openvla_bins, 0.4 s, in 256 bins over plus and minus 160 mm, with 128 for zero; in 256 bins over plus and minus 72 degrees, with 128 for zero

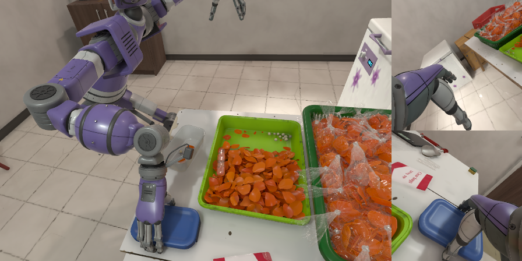R -77 235 580, 16 73 66, -21 68 -70, 96, tips 15 -13 123, 21 107 123, 4 106 125, -12 107 121. L 118 -440 895, 9 73 67, -97 -7 22, 96, tips 15 12 123, 21 -106 124, 4 -106 125, -13 -107 122. Camera 1322, -9 -73 -67

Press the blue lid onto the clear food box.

128 128 128 128 128 128 232 128 127 128 128 130 127 128 124 128 128 124 128 128 128 128 128 128 128 255 128 128 128 128 128 128 128 128 128 128 128 128
